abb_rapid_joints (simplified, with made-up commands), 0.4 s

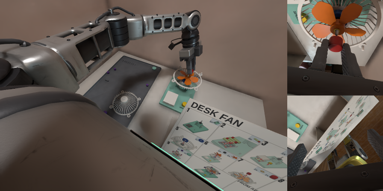R joints 157 56 -120 107 -49 107 -97, 325 -270 456, 0 0 -100, -58 -82 0, 110. L joints 82 18 -86 59 107 -75 116, 550 30 171, -9 -44 -89, 98 -20 0, 24. Torso joints 434. Base. Head 32 57. Camera 99 37 514, 46 29 -84, 53 -85 0
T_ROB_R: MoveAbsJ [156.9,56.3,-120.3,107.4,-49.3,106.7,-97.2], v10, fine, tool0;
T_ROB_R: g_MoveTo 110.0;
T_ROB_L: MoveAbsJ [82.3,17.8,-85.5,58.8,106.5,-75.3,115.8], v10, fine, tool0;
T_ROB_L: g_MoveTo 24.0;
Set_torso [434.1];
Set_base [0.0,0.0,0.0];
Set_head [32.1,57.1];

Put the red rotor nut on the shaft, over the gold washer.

T_ROB_L: MoveAbsJ [81.2,17.9,-85.7,58.8,105.9,-74.2,115.9], v30, fine, tool0;
T_ROB_L: g_MoveTo 0.3;
